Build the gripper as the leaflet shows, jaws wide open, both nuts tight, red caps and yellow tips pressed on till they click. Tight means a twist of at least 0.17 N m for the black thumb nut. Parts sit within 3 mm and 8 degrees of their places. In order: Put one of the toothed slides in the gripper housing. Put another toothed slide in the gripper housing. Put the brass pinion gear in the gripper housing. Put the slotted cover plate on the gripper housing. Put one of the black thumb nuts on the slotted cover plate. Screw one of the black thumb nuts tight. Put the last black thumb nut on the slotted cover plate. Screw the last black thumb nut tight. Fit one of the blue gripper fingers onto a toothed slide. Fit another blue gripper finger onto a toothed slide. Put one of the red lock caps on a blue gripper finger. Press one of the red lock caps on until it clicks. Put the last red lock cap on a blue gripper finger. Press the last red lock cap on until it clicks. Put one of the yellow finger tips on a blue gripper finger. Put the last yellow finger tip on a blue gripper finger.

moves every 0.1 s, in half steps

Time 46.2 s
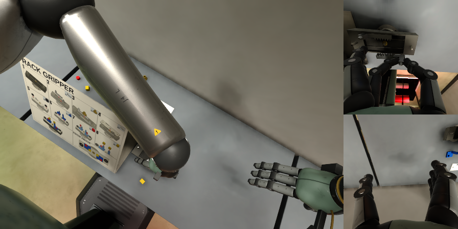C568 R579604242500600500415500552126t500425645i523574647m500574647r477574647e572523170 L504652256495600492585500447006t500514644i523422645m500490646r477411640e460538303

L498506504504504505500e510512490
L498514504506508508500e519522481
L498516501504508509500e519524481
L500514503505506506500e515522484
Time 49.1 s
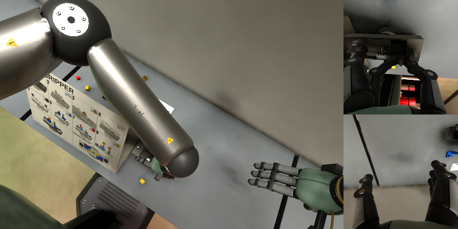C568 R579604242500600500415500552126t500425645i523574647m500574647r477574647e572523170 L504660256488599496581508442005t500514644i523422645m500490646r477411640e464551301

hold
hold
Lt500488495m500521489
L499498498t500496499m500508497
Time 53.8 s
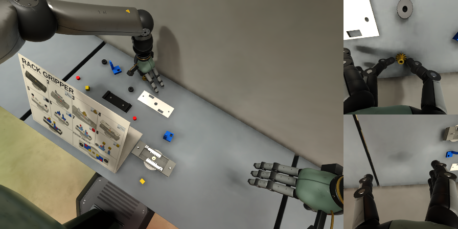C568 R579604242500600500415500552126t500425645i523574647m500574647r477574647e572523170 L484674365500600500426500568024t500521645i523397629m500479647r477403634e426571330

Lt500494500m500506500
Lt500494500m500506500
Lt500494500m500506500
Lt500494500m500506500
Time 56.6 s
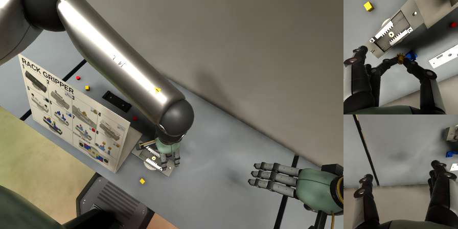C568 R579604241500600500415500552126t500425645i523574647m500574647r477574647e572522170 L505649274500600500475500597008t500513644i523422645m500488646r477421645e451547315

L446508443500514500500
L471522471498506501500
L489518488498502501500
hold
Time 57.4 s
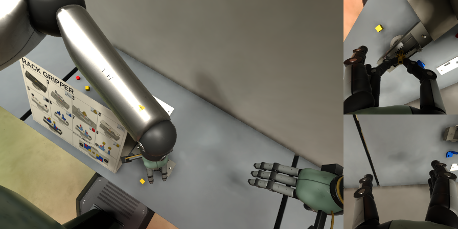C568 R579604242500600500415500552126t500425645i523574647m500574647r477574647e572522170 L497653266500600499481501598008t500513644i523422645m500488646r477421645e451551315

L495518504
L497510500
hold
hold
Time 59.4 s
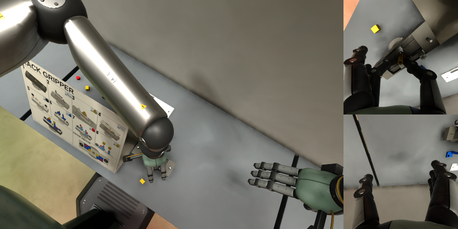C568 R579604242500600500415500552126t500425645i523574647m500574647r477574647e572522170 L497661266501600495481505598008t500513644i523422645m500488646r477421645e450556316

hold
Lt500491497m500515494r500501500
L496496498t500497499m500505498
Lt500501500m500499500r500499500
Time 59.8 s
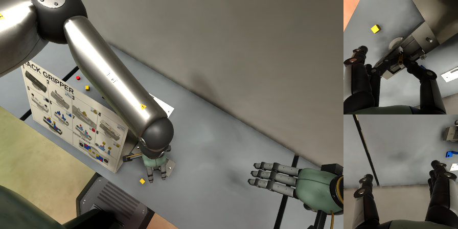C568 R579604242500600500415500552126t500425645i523574647m500574647r477574647e572522170 L497660266501600495481505598008t500514645i523422645m500487647r477422645e450556316

L497498500r500499500
Lt500501500
Lm500500499
Lt500503500m500497500
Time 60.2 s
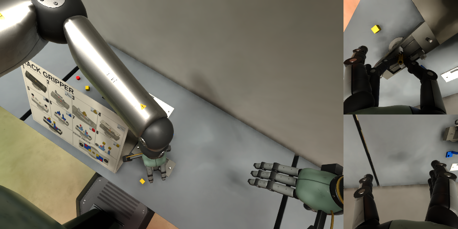C568 R579604242500600500415500552126t500425645i523574647m500574647r477574647e572522170 L497660266501600495481505598012t500515645i523422645m500486647r477421645e450556317

Lt500504500m500496500
Lt500503499m500497500
Lt500502500i500489494r500489494
Ri500505498r500505498 Li500485491r500486492
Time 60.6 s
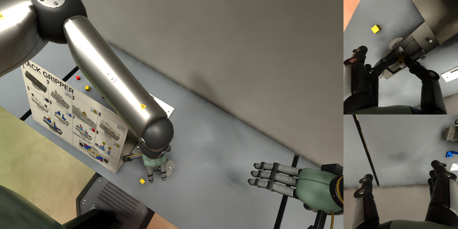C568 R579604242500600500415500552126t500425645i523574647m500574647r477574647e572522170 L497660266501600495481505598018t500518644i523420644m500482647r477419644e450556317

Ri500514493r500514493 Li500481488r500486492
Ri500523487r500523487 Lt500501500i500487491r500489492
Li500491493r500492494
Ri500513491r500513491 Li500495496
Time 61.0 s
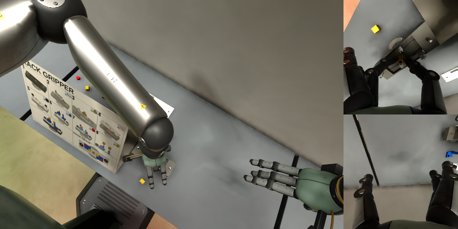C568 R579604242500600500415500552126t500425645i523591638m500574647r477591638e572522170 L497660266501600495481505598019t500519645i523402633m500482647r477405636e450556317

Ri500509493r500509493
Li500498498r500496496
Lr500496496
Rt500502500m500499500 L497494500
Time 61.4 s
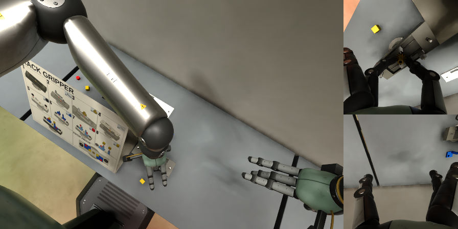C568 R579604242500600500415500552126t500424645i523602629m500574647r477602629e572522170 L497660266501600495481505598020t500520645i523399631m500482647r477401633e450556317

Rt500505500m500495500e501498504 L498472501i500497497r500498498e502476499
Rt500508500m500492500 L503450508i500497497
Rt500510500m500490500 L526448535502502499500
R494500502t500510500m500490500 L551460567r500497498
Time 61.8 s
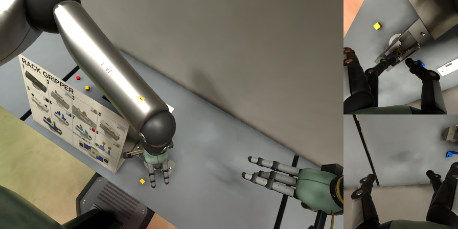C568 R579604242500600500415500552118t500431645i523603629m500567647r477603629e572522170 L498653268501600496481505598020t500520645i523400632m500482647r477402634e449550317

R482510516500492500500t500509500m500490500 L566478586501502502500i500497498
R468522534500482500500t500507499m500489499 L567494595r500496496
R452534553500474500500t500506499m500489499 L551500604502502499500r500496497
R438542568502468499500t500506500m500489500e507492577 L529500610502504499500e497492502
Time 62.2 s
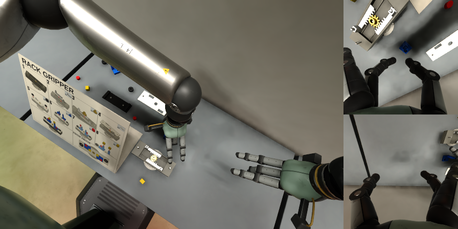C568 R575608247500600499410500544094t500441645i523603629m500553647r477603629e573520178 L512650287500600496482504598020t500520645i523399630m500482647r477400631e449548317

R430548574502464499500t500507500m500495500e508502588 L494502611
R427550576501460502500t500508500m500495500e508512598 L463502609503502498500
R428550578501460502500t500509500m500497500e505518601 L437502601503502498500
R430550576503462500500t500499500m500495500e497522604 L425500590503502500500
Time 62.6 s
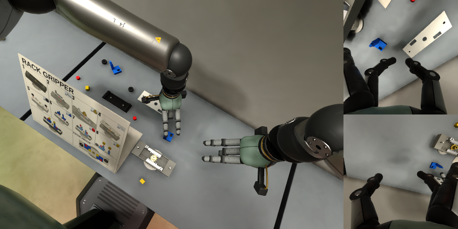C568 R558621265500600499401500514077t500450645i523603629m500545646r477603629e573521199 L507651314501600497485503599020t500520645i523398629m500482647r477398629e440545323

R431550575503462500500t500509500i500498502m500480498r500498502e495532601 L417502583501502502500
R432550577503462500500t500500499i500500499m500500501r500500499 L413502581500502500500
R430552576503462500500t500503499m500505500 L412502579502502499500
R430550576503462500500t500503500m500509501 L412500579503502500500
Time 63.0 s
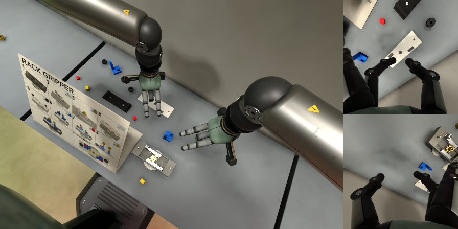C568 R543632282500600500401500485069t500452645i523600631m500539647r477600631e570527222 L489651332501600498487502599020t500520645i523398629m500482647r477398629e423543331

R431550575500462500500t500502500i500502498m500504500r500502498 L410502581501502502500
R431548575502462499500t500502500i500502498r500502498 L412502580e437492516
R430550576503462500500 L410502581500502500500e433496514
R433550574503464500500 L415500580503504500500e435512513
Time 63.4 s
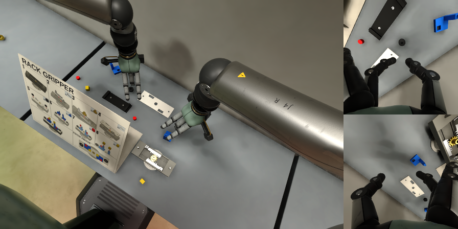C568 R528644299500600500410500457071t500455645i523598633m500543647r477598633e559533243 L470652350501600498488502599020t500520645i523398629m500482647r477398629e406542335

R434552576501462502500i500502498r500502498 L414502578e438520511
R432552577500462500500 L412502579501502502500e442524508
R433550574502462499500 L413502581e449520505
R433550574503462500500i500503498r500503498 L412502579501502502500e460516502
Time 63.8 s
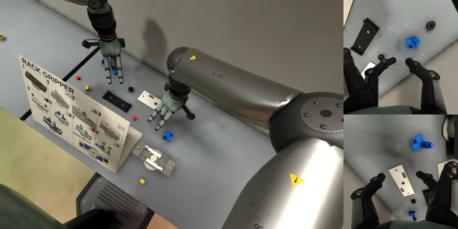C568 R513655316500600499426500433071t500455645i523596635m500543647r477596635e542542261 L451653368501600499490501600020t500520645i523398629m500482647r477398629e392546337

R438548571503464500500 L417500576503502500500e461520501
R445542563503468500500i500504497r500504497e422560545 L425500567503502500500
R457532549503474500500i500505496r500505496e439560532 L441500551
R471524531502482499500e451548521 L462498533
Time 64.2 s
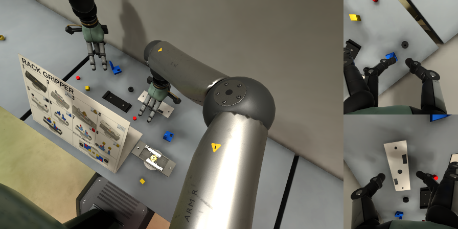C568 R502664329500600500442500418071t500455645i523600632m500543647r477600632e525553271 L436654382501600500492500600020t500520645i523398629m500482647r477398629e385548337

R486510515e468526511 L483496515
hold
hold
R501498494501500502500
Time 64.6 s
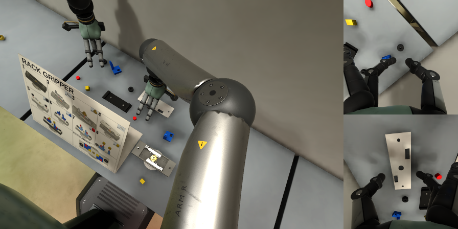C568 R499666333501600500447501415071t500455645i523603629m500543647r477603629e522556272 L432654385501600500492500600020t500520645i523398629m500482647r477398629e384548337

hold
hold
hold
hold
R502500496
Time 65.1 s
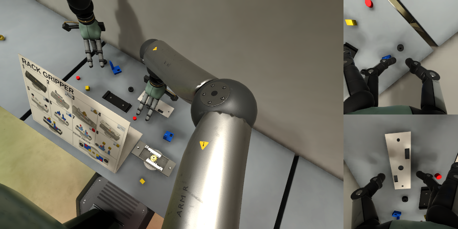C568 R499666333500600500447500415071t500455645i523603629m500543647r477603629e523556272 L432654385500600500492500600020t500520645i523398629m500482647r477398629e384548337

R505500496 L504498495
hold
hold
hold
R499506496t500502500m500498500
